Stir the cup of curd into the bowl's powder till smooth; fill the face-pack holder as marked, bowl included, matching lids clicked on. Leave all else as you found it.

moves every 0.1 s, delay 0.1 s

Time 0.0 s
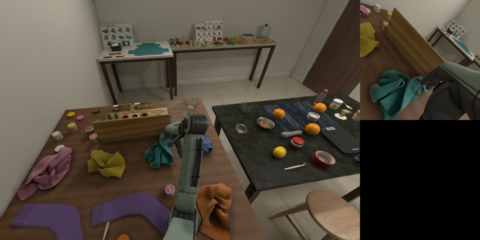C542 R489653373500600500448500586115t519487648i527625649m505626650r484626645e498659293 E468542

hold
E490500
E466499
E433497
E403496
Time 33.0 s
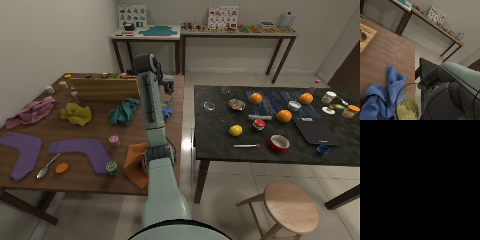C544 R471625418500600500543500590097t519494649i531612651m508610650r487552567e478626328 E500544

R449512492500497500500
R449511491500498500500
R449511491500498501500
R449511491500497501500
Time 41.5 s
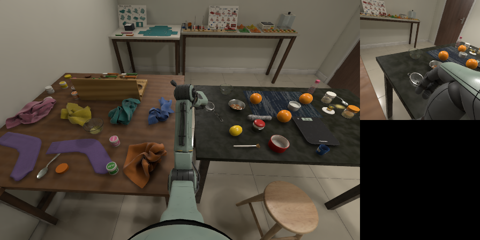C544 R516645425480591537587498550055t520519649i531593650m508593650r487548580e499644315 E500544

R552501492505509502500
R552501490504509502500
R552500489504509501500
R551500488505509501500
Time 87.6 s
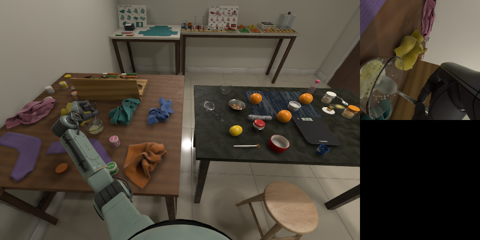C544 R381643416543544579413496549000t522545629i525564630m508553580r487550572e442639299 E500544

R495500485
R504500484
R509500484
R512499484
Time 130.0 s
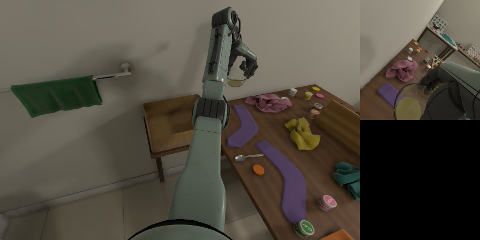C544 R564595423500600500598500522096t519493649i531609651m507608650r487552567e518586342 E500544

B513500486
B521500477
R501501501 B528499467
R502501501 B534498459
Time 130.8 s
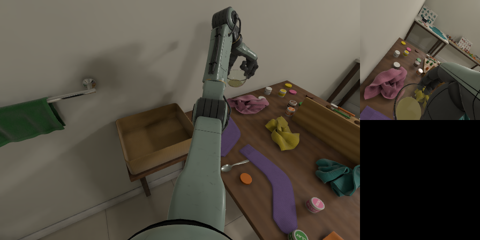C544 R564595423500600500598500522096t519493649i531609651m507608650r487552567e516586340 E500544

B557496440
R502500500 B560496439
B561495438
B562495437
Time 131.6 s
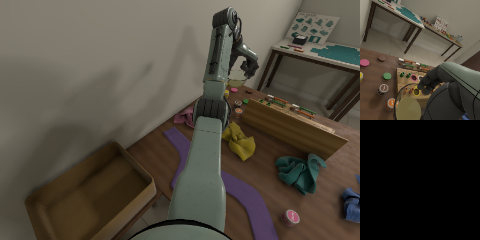C544 R564595422500600500598500522096t519493649i531609651m507608650r487552567e516586339 E500544

B554496447
B550497453
B545497458
R498498499 B540498462
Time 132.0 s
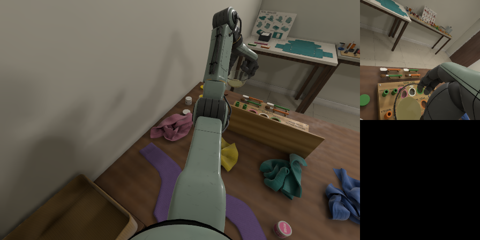C544 R564596422500600500598500522096t519493649i531609651m507608650r487552567e517586340 E500544

B534498468
B527498474
B520499480
R499498499 B514499488
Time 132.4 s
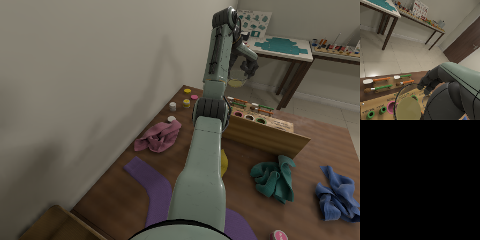C544 R564596422500600500598500522096t519493649i531609651m507608650r487552567e518586341 E500544

R497498499 B507499494
hold
hold
hold
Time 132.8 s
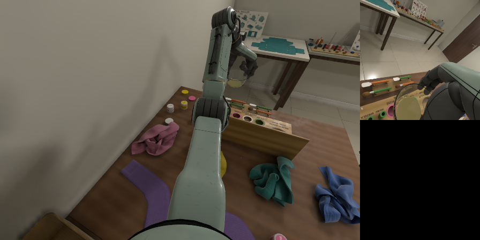C544 R564595423500600500598500522096t519493649i531609651m507608650r487552567e518586342 E500544

hold
hold
hold
hold
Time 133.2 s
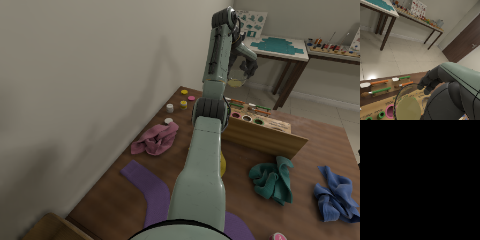C544 R564596423500600500598500522096t519493649i531609651m507608650r487552567e518586342 E500544

hold
hold
R501500499 B500500500
R507505496500501500500
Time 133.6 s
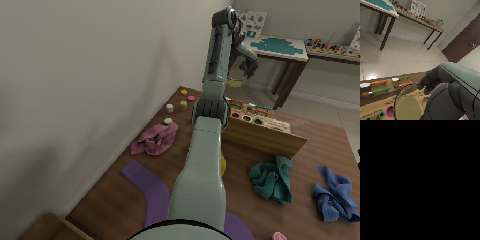C544 R564595423500600500598500522096t519493649i531609651m507608650r487552567e518586342 E500544

R514511491500503500500
R524518485500504500500
R531522481500505500500
R535526479500506500500
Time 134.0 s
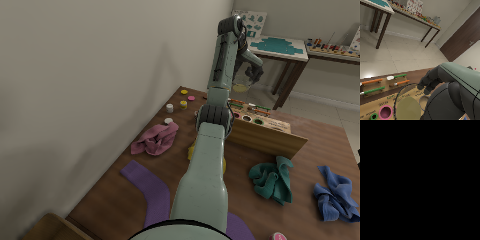C544 R572602418500600500599500517096t519493649i531609651m507608650r487552567e522591341 E500544

R536527478500507500500
R537527478499507500500
R537527478500506500500
R537527478500506500500
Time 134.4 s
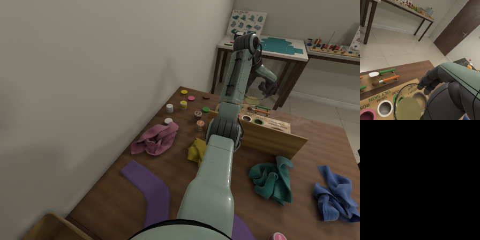C544 R588614408500600500600500507096t519493649i531609651m507608650r487552567e530601335 E500544

R536528477500507500500
R536527477500507499500
R537527478500506499500
R537527478500506500500
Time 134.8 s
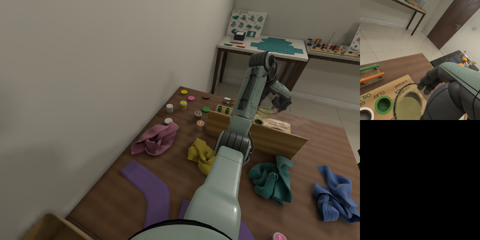C544 R605626398500600500600500497096t519493649i531609651m507608650r487552567e538609328 E500544

R536527478500507500500
R534525479500506499500
R530522481500505499500
R522517486500504500500
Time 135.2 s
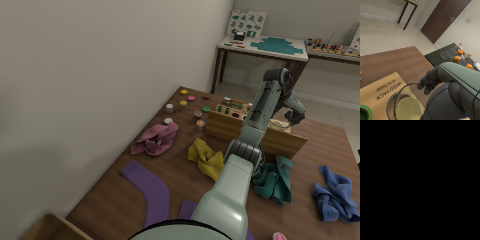C544 R620638388500600500599500488096t519493649i531609651m507608650r487552567e545614322 E500544

R515511491500503500500
R507504496
hold
R499499500
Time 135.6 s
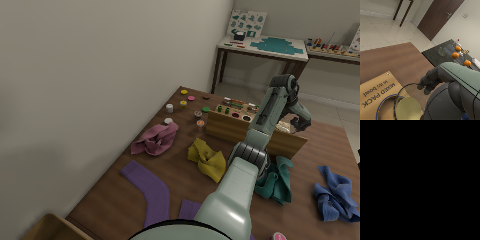C544 R626643385499600500599501484096t519493649i531609651m507608650r487552567e548614320 E500544

hold
R500501500
R501509504500500501500
R502517508500500502500
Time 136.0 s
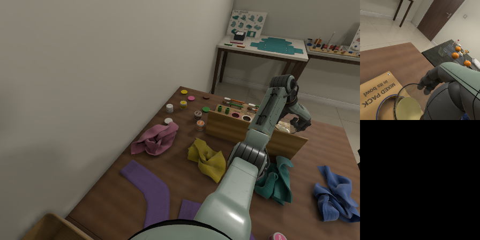C544 R626644385500600500599500484096t519493649i531609651m507608650r487552567e548614320 E500544

R503522509
R502524507501500501500
R501520503
R501514501t501512502
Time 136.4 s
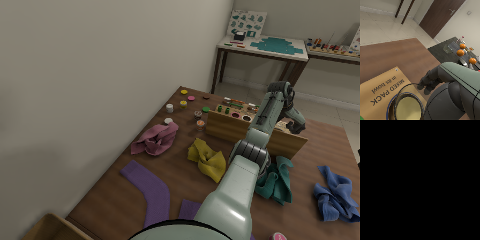C544 R627654389497600500599503484096t519493649i531609651m507608650r487552567e549612320 E500544

R500507500
hold
hold
R498504500
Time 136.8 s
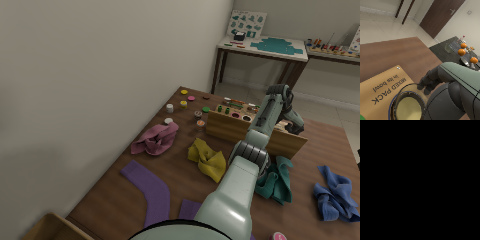C544 R627656389497600501599503484096t519493649i531608651m507608650r487552567e549613320 E500544

R497503501
hold
hold
hold
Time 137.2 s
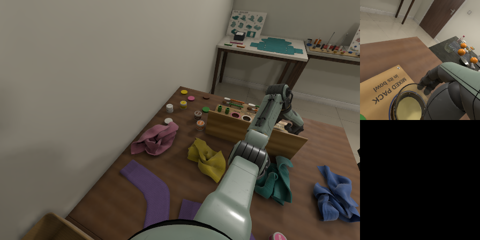C544 R627656389497600501599503484096t519493649i531609651m507608650r487552567e549613320 E500544

R499502500t501506501i500497500m500497500
R500501499t499500500i500499500m500499500
Rt500499500i500501500m500501500
R500500500
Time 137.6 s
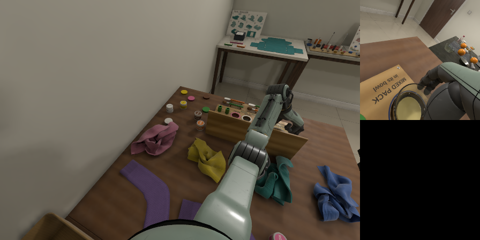C544 R627656389497600501599503484098t518492648i531609650m507608650r487552567e549613320 E500544

Rt501500500i500501500m500501500
Ri500501500m500501500
Rt500496499i500505500m500506500r500500501
Ri500512500m500511500r500498506
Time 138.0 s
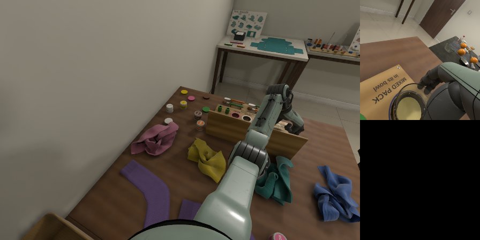C544 R627656389497600501599503484101t519491648i531611650m507610650r487552567e549613320 E500544

Rt500497499m501512499r500497508
Rt501499500r500497508
Rr500499506
Rt501501500r500500504
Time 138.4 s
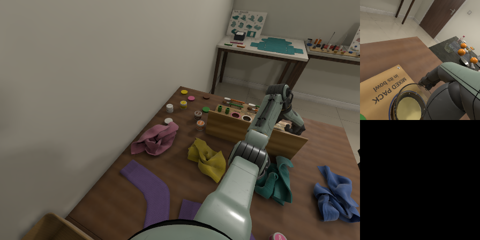C544 R627656389497600501599503484115t519487647i531621651m508623650r487548576e549613320 E500544

Rr500500503
Rt500502500
Rt500501500
hold
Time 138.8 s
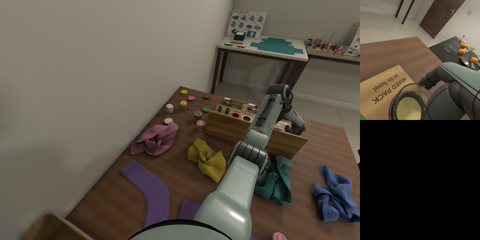C544 R627656389497600501599503484114t520489648i531621651m508623649r487548580e549613320 E500544

hold
R500494500
R499487500
R499481500
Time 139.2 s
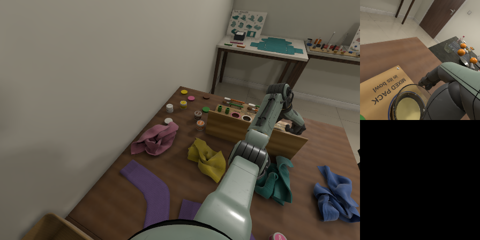C544 R627654389497600501599503484113t520489648i531621651m508623649r487548580e549613320 E500544

R500480500
R500482500
R500488499
R500494500
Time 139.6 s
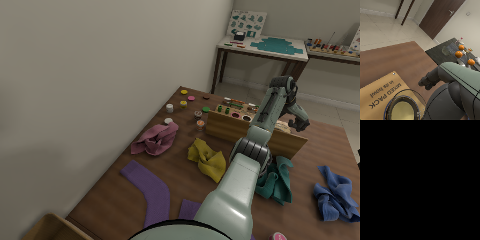C544 R627646389497600501599503484113t520489648i531621651m508623649r487548580e549610321 E500544

hold
hold
R491500505500498500500t500506501i500501499m500497500
R480500511500495500500t500509501i500498499m500494500
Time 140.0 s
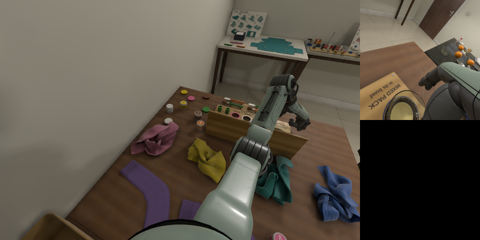C544 R626645389497600501599503484113t520489648i531620651m508623649r487548580e550610321 E500544

R468500517500492500500t499512501i500495499m500491500
R459500520500490500500t499511500i500495498m500490500
R453500522500488500500t500511500m500489500
R450501521500487500500t500511500i500495499m500489501
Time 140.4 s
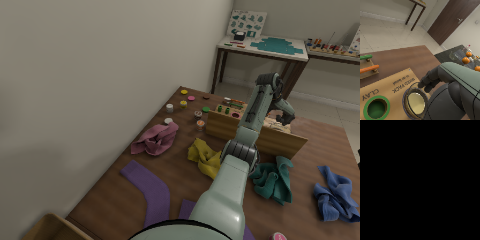C544 R611645397498600500600502498090t519503649i530612650m508612649r487548580e543615323 E500544

R450501520500487500500t500511500i500493500m500489500
R450500520500488500500t500510500i500490500m500489500
R450500519500488500500t500503500i500489500m500495500
R450500518500488500500t500502500i500489500m500495500
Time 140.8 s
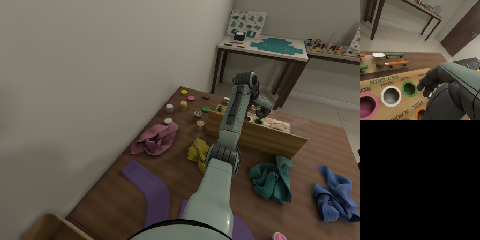C544 R589645406498600500598501517066t519516649i530603650m508598650r487548580e531623325 E500544

R449500517500487501500t500502500i500495500m500497500
R449500516500487501500t500498500i501500500m500499500
R449500514500487500500t500505500i500498500m500497500r500500499
R448500513500487500500t500501500i500498500m500499500r499500500
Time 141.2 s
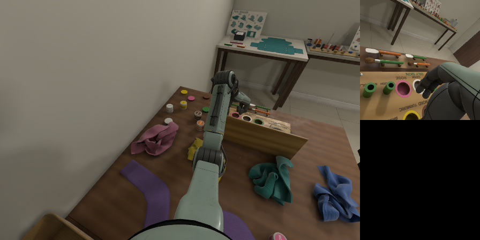C544 R566645414499600500593501536061t520516649i531597650m508595650r487548580e520627326 E500544

R447500510500488500500t500503500i500498500m500498500r500501500
R447500508500488500500t500499500i500499500m500501500r500500501
R447500507500487501500
R447500505500487501500
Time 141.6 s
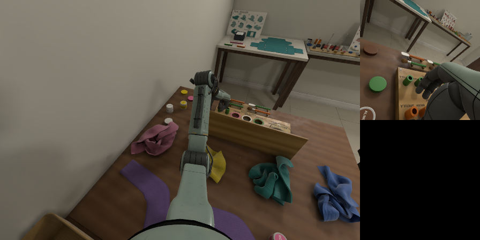C544 R542645418500600500584501554057t520519649i531594650m508594650r487549580e509631325 E500544

R447500503500487500500
R446500501500487500500
R446501500500487500500
R447502500500487500500
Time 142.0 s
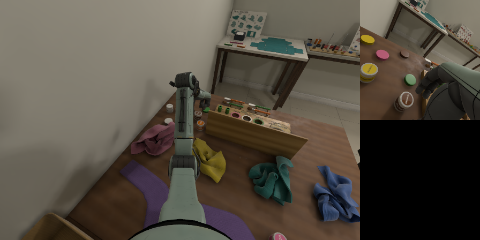C544 R518645419500600500571500570057t520518649i531594650m508595650r487548580e498635324 E500544

R447504499500487501500
R448507498500487501500
R451509498500487500500
R455510497500489500500
